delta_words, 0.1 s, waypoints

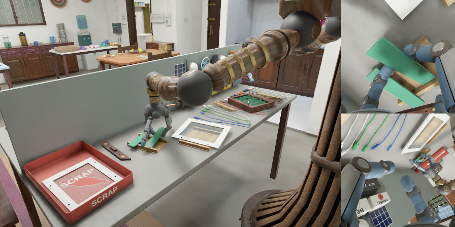R 363 377 1402, -53 71 -47, -53 -71 -47, 21, tips 0 -21 179, 146 0 158, 0 20 178, -146 0 158. L -80 557 1047, 2 100 2, 88 0 -47, 35, tips 0 28 179, 133 0 167, 0 -27 179, -136 0 166. Base. Camera 1397, -1 39 92, 100 3 0

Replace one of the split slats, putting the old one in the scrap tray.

R right 0 tipaway 0 open 1t500500499i500500500m500500500r499500500 L up 28 near 1 tipaway 0 close 15t500495498i492500505m500507497r502500501 B500500500
